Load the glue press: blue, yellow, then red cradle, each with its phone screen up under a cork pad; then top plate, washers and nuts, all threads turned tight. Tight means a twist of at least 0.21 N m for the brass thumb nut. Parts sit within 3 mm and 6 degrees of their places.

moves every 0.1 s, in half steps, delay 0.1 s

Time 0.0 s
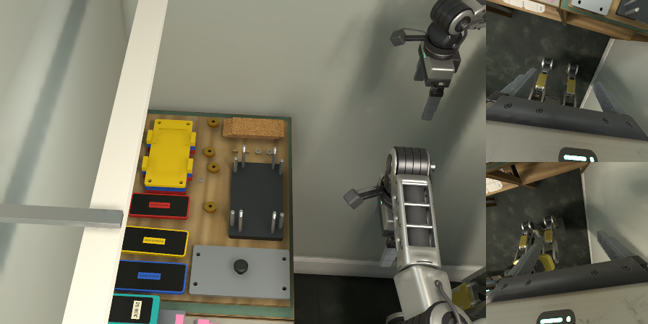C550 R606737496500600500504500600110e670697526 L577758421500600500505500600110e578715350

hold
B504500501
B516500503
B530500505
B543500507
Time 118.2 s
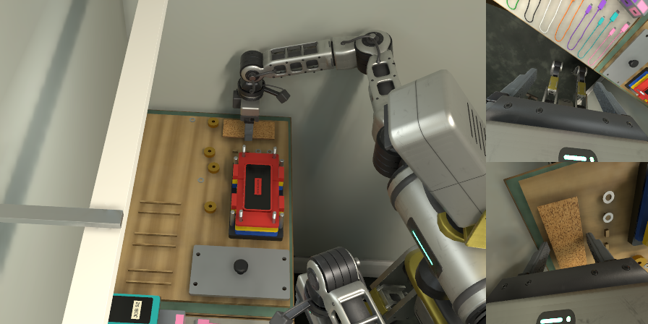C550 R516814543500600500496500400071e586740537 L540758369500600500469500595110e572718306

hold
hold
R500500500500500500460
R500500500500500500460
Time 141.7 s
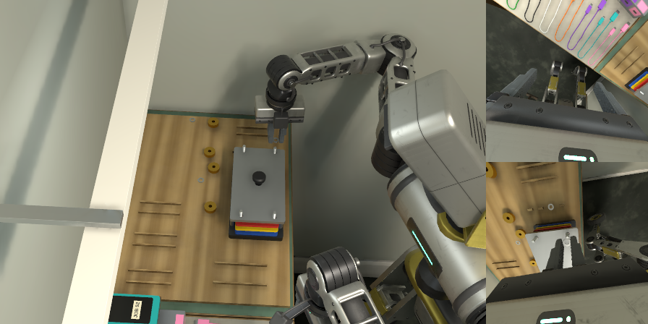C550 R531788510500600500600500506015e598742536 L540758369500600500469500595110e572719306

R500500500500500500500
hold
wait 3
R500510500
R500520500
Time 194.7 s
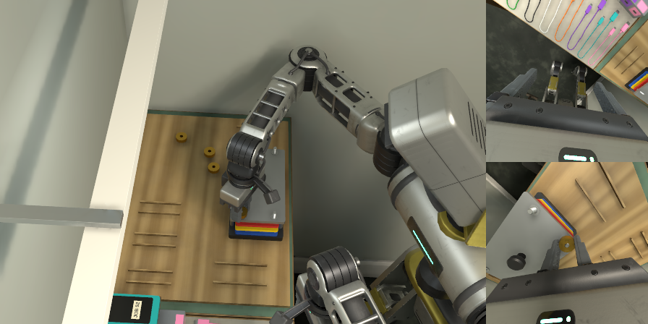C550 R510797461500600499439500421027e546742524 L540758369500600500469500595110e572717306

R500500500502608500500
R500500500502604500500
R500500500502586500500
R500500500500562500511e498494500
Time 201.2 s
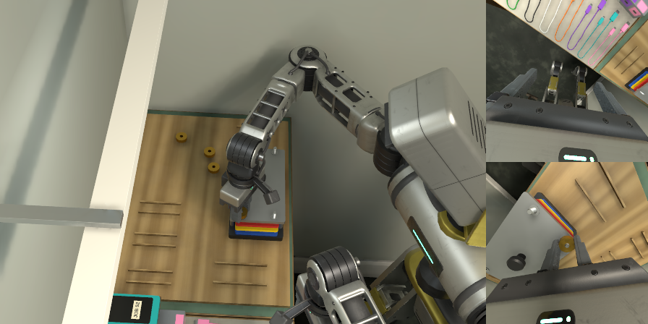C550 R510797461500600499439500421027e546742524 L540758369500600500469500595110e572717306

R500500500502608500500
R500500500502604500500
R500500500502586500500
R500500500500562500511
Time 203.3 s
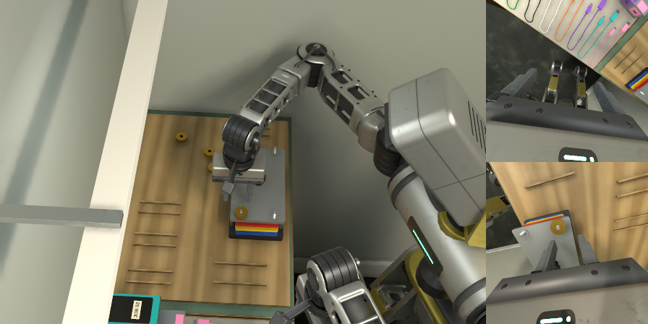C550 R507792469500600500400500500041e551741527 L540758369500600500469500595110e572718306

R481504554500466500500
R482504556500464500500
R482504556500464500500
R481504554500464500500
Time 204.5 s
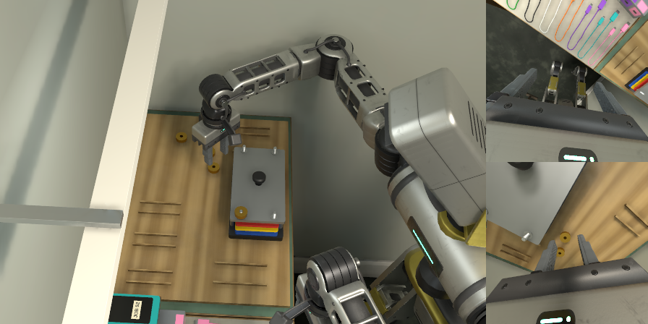C550 R495799505500600500431500428041e562740532 L540758369500600500469500595110e572718306

R494534513500476500500
R497526507500484500500
R498514502500490500500
R500506500
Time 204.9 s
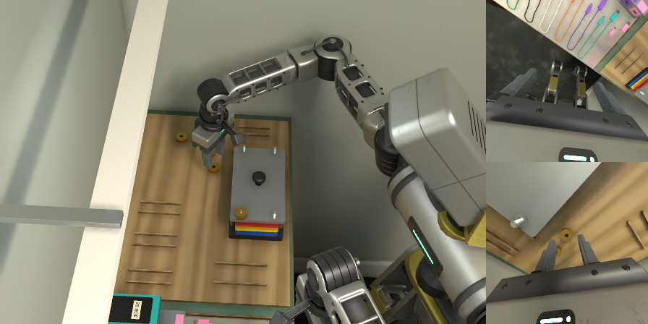C550 R494806509500600500445500416041e561741532 L540758369500600500469500595110e572718306

hold
hold
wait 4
R500506500
R502516500
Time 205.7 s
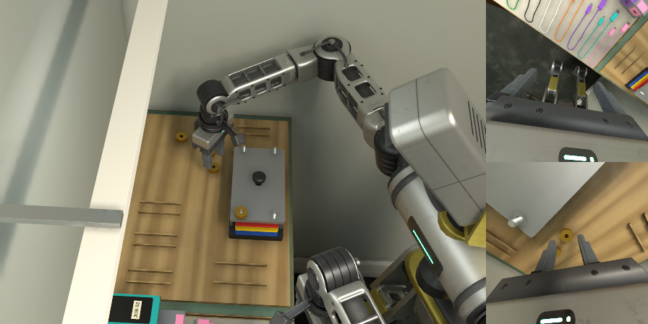C550 R494807509500600500447500415041e561741532 L540758369500600500469500595110e572718306

R502528500
R500534500
R500530500
R500522500
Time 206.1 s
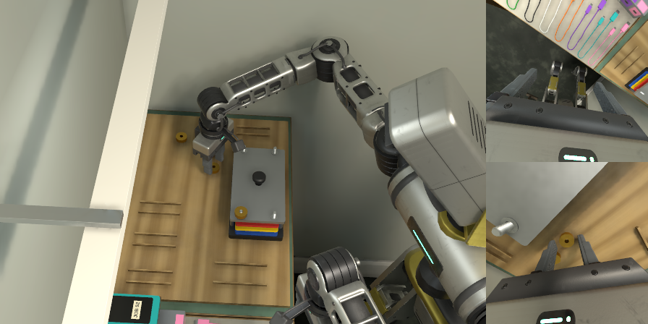C550 R494813509501600500447500415041e560742532 L540758369500600500469500595110e572718306

R500516500
R500512500
hold
hold
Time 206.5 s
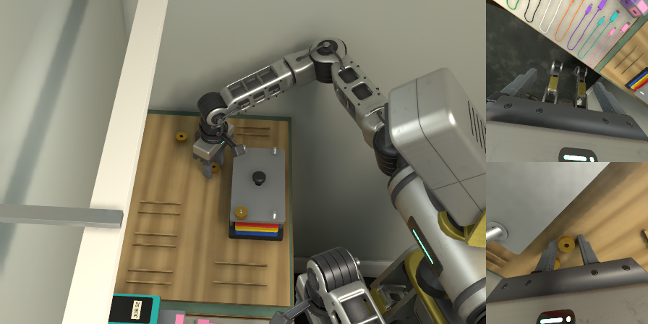C550 R494816509501600500447500415041e560742531 L540758369500600500469500595110e572718306

R500500500500500502460
hold
R500500500500500500500
hold
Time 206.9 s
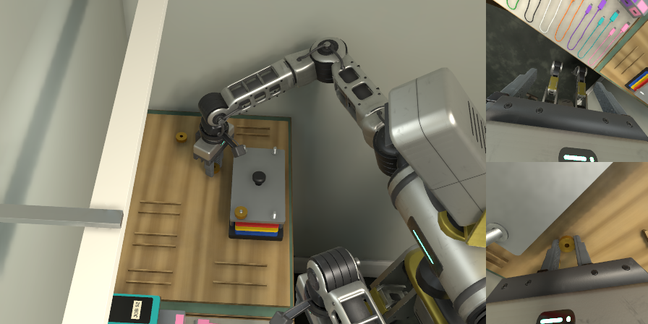C550 R494816509500600500447500415027e560742532 L540758369500600500469500595110e572718306

hold
hold
R500490500
R500482500
R500478500
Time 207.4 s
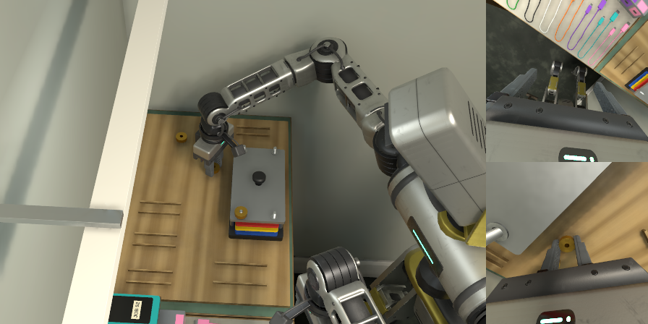C550 R494816509500600500447500415027e560742532 L540758369500600500469500595110e572718306

R500480500500498500500
R500484500500492500500
R500484500500486500500
R502478500500480500500
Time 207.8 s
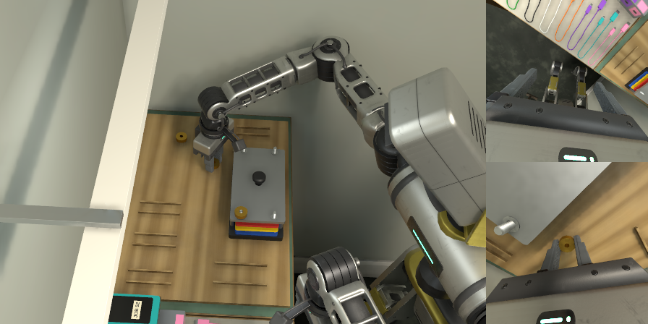C550 R494811509500600500449500414027e561741532 L540758369500600500469500595110e572718306

R504474501500474500500
R506470501500470500500
R506468501500466498500
R510468500500464498500
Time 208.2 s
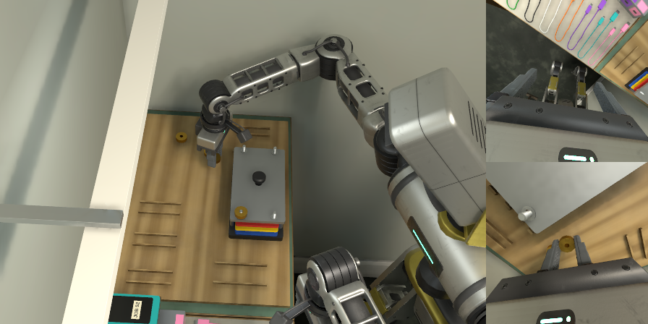C550 R495806509500600500466500406027e562740533 L540758369500600500469500595110e572718306

R512468500500466500500
R514468501500466500500
R516470501500466500500
R520472500500466500500
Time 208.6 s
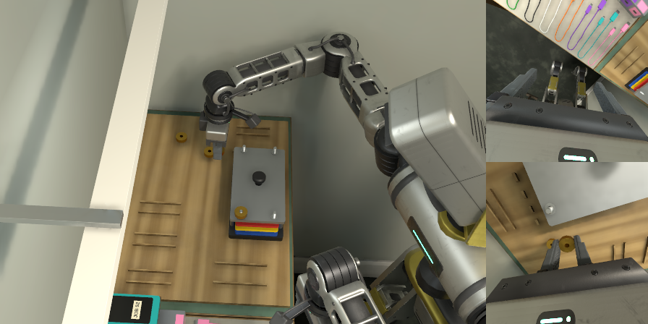C550 R497799509500600500493500400027e565739533 L540758369500600500469500595110e572718306

R520472500500466500500
R523474502500466498500
R523476502500466498500
R525476502500466500500
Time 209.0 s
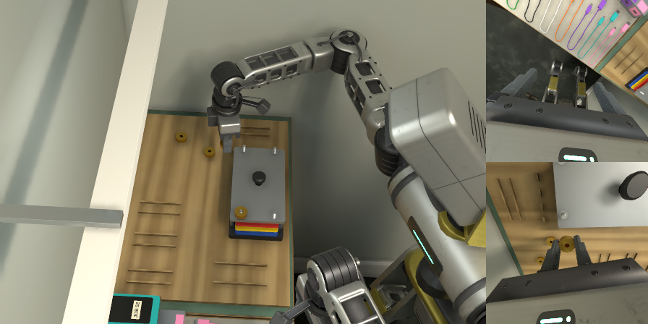C550 R502793509500600500520500402027e570738535 L540758369500600500469500595110e572718306

R527478501500466500500
R527480501500466500500e528502507
R527482501500468500500
R525486502500472498500
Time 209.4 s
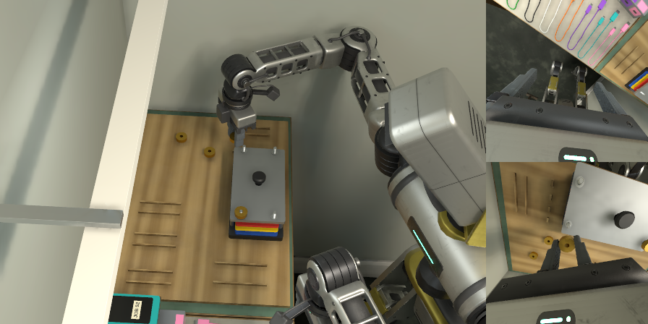C550 R508788510500600500545501411027e575737536 L540758369500600500469500595110e572718306

R518488501500476498500
R512490500500484500500
R508494501500488500500
R504498501500474500500
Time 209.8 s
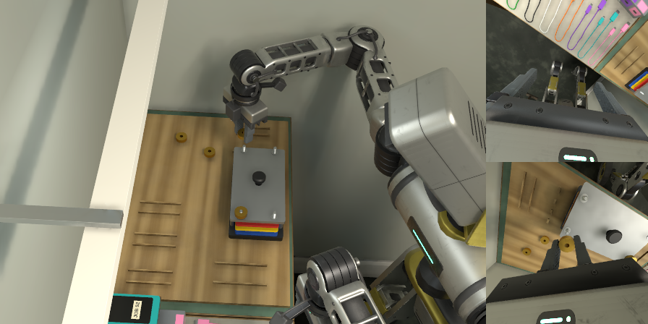C550 R512785510500600500560500420027e579737536 L540758369500600500469500595110e572718306

R500500500500454500500
R500500500500428498500
R500500500500408498500
R500500500498400500500e500504500
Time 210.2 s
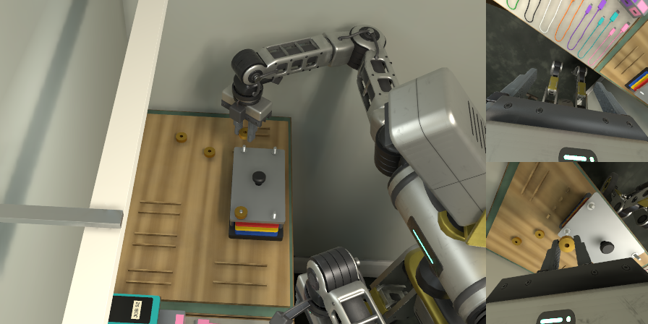C550 R512785510500600500584500446027e579736536 L540758369500600500469500595110e572718306

R500500500498398500500
R500500500500396500500
R500500500500396500500
R500500500500396500500
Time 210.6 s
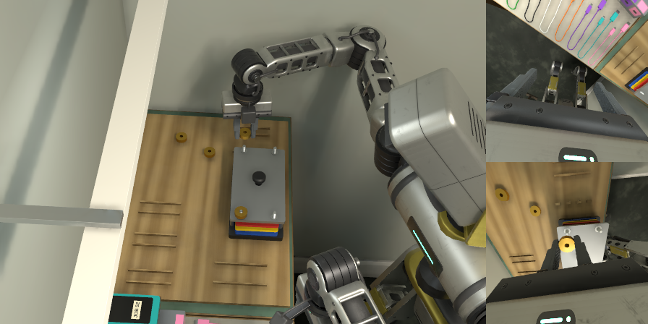C550 R512785510500600500598500521027e579737536 L540758369500600500469500595110e572718306

R500500500500396500500e498506500
R500500500500396498500
R500500500500400498500
R500500500500418500500
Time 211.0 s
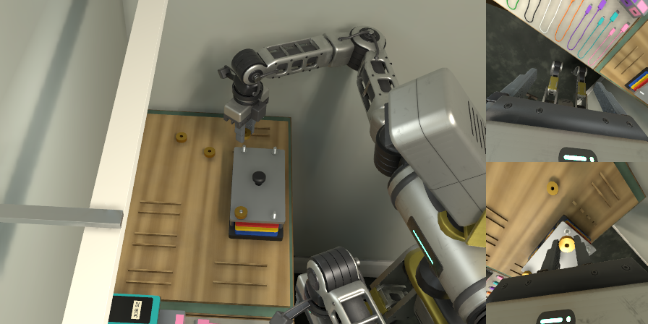C550 R512785510500600500554500584027e579737536 L540758369500600500469500595110e572718306

R500498500500442500500
R500498500500470500500
R500500500500490500500
hold
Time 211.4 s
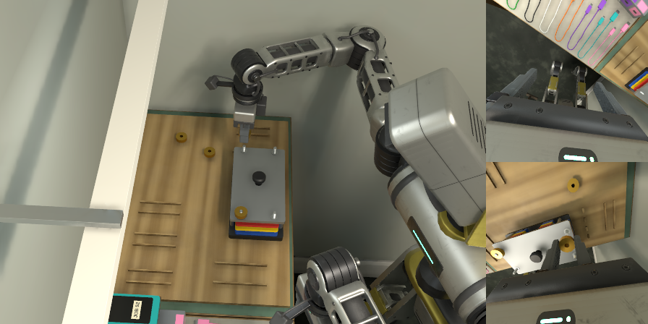C550 R512785510500600500511500599027e579737536 L540758369500600500469500595110e572718306

hold
hold
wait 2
R500510500
R500522500
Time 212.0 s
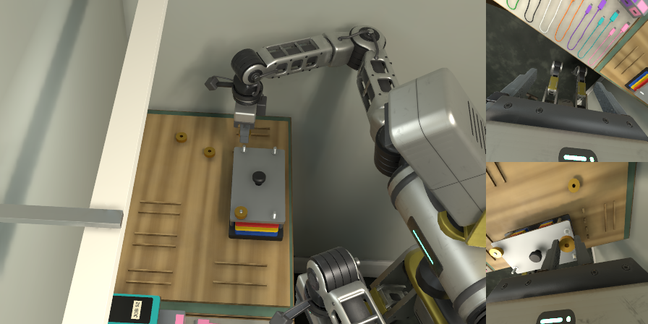C550 R512785510500600500510500599027e579737536 L540758369500600500469500595110e572718306

R500530500
R500534500
R502528500
R500518500
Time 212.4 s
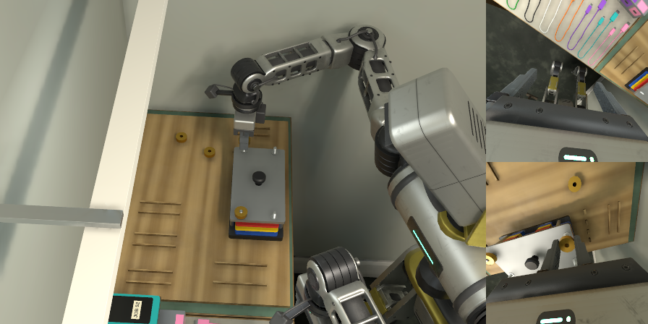C550 R512792510500600500510500599027e580736536 L540758369500600500469500595110e572718306

R500514500
R500512500
R500514500e498506500
R500514500e498510500
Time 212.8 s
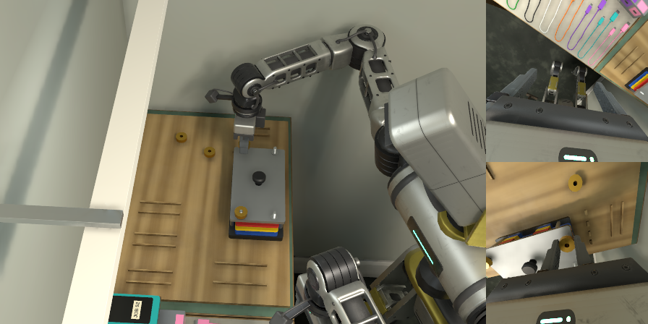C550 R513795510500600500510500599027e580736536 L540758369500600500469500595110e572718306

R500508500e500504500
R500502500500504500500
R500502500500522500500
R500502500500544500500
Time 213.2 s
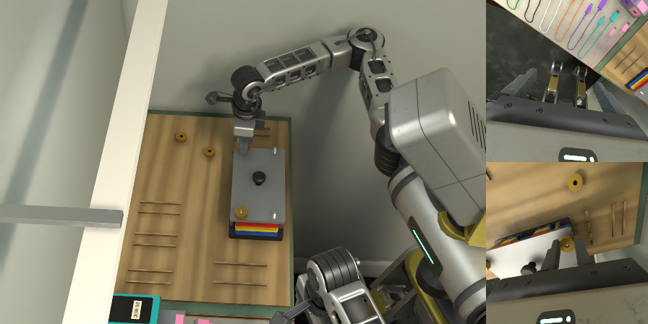C550 R512796510500600500514500599027e580737536 L540758369500600500469500595110e572718306

R500502500500570500500
R500502500500592502500
R500502500500602502500
R500502500500602500500e498506500
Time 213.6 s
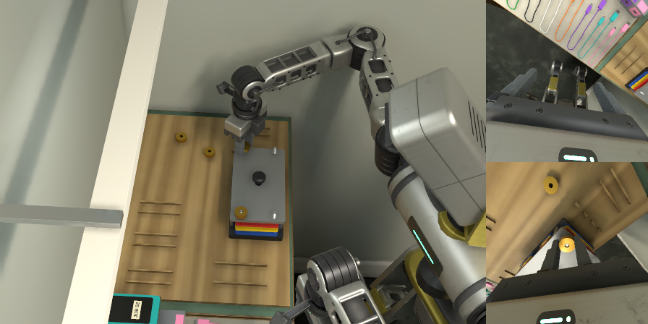C550 R512796510500600500566500575027e580737536 L540758369500600500469500595110e572718306

R500502500500602500500
R500502500500602500500
R500502500500604500500
R500502500500604500500
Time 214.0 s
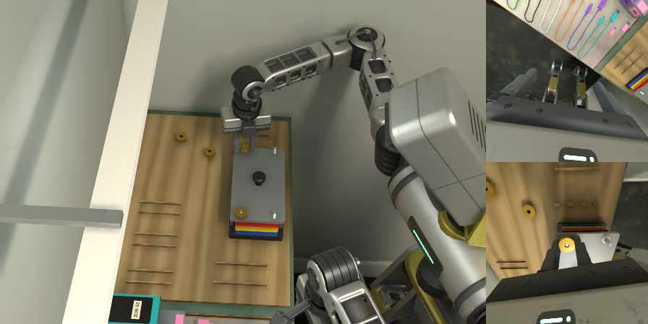C550 R512797510500600500600500507027e580737536 L540758369500600500469500595110e572717306

R500502500500602500500
R500502500502602500500e498504500
R500502500502602500500
R500502500500602500500
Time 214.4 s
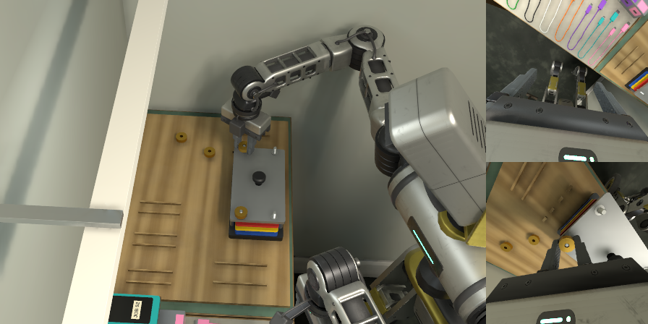C550 R512797510500600500576500434027e579737536 L540758369500600500469500595110e572718306

R500502500500604500500
R500502500500604500500
R500500500500602500500e502506502
R500500500500602500500
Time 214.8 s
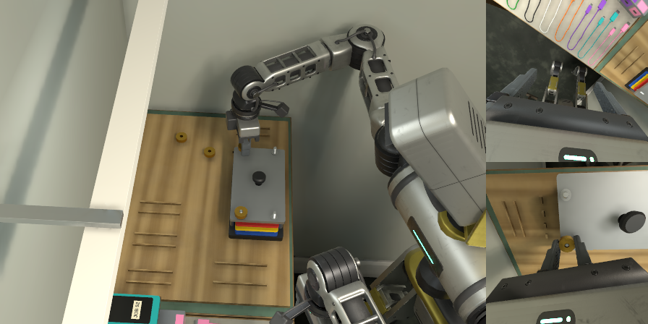C550 R512797510500600500507500400027e579736536 L540758369500600500469500595110e572718306

R500500500502602500500
R500500500502604500500
R500500500500604500500
R500500500502602500500
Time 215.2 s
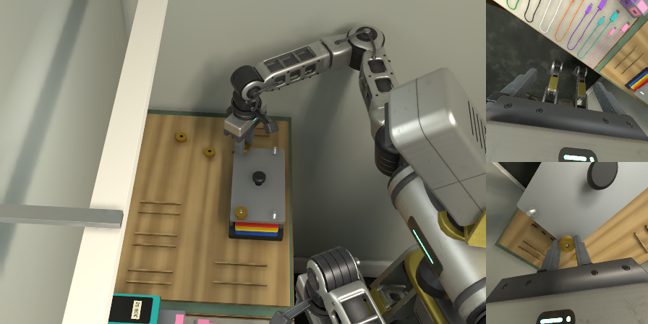C550 R512797510500600499434500425027e579736536 L540758369500600500469500595110e572718306

R500500500502602500500e498506500
R500500500502602500500
R500500500502602500500
R500500500502602500500
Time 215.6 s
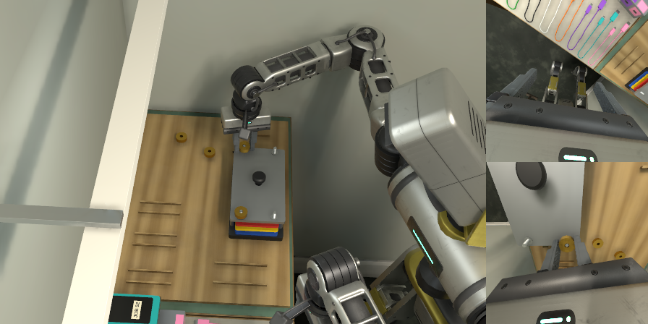C550 R512797510500600500400500492027e580737536 L540758369500600500469500595110e572718306

R500500500502604500500
R500500500502600500500e498502500
R500500500502580500500
R500500500500558500511
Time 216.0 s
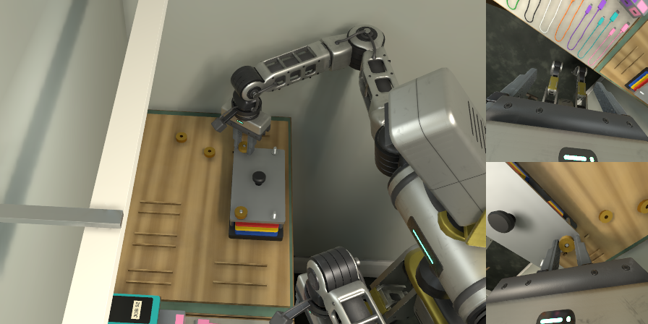C550 R512797510500600500422500563027e579736536 L540758369500600500469500595110e572718306

R500500500500532500500
hold
hold
hold
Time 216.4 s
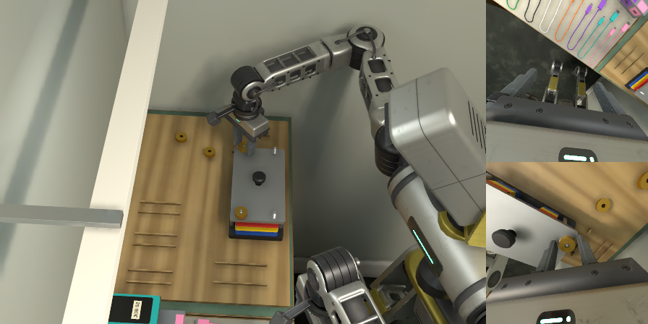C550 R512797510500600500436500577038e579736536 L540758369500600500469500595110e572718306

hold
R500500500500478500500
R500500500500450500500
R500500500500424500500
R500500500500404500500e502508502
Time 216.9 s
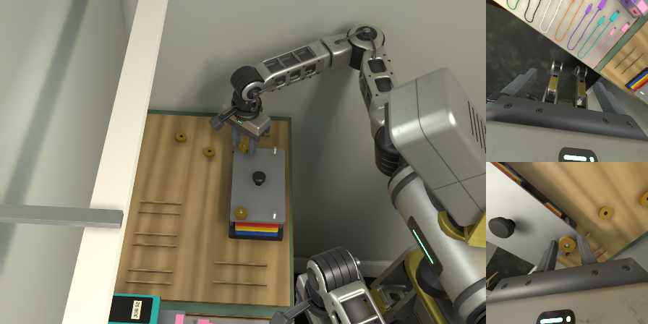C550 R512797510500600500419500558038e579736536 L540758369500600500469500595110e572718306

R500500500498394500500
R500500500498390500500
R500502500500392500500
R500500500500392500500
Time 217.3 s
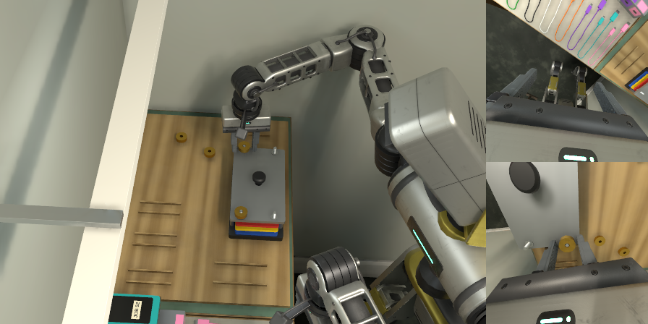C550 R513797510500600500402500481038e580737536 L540758369500600500469500595110e572718306

R500500500500392500500
R500500500500392500500e498508500
R500500500500392500500
R500500500500392500500
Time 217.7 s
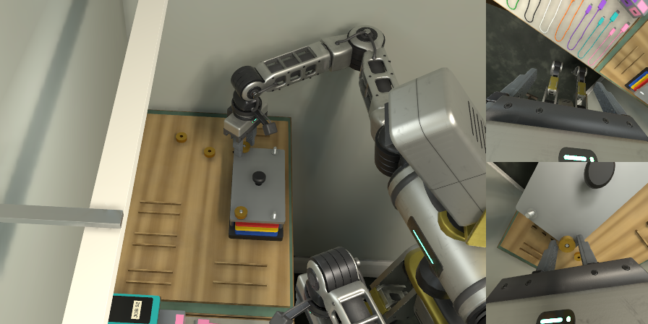C550 R512797510500600500447500415038e580737536 L540758369500600500469500595110e572718306

R500500500500392500500
R500500500500392500500
R500500500500392500500
R500500500500392500500e500502500
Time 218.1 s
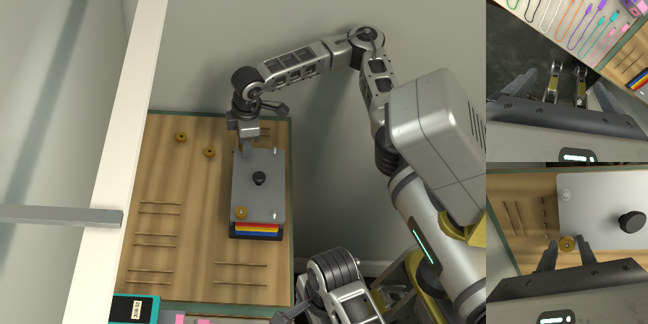C550 R512797510500600500527500404038e580736536 L540758369500600500469500595110e572718306

R500500500500392500500
R500500500500392498500
R500500500500392498500e498502500
R500500500500390500500
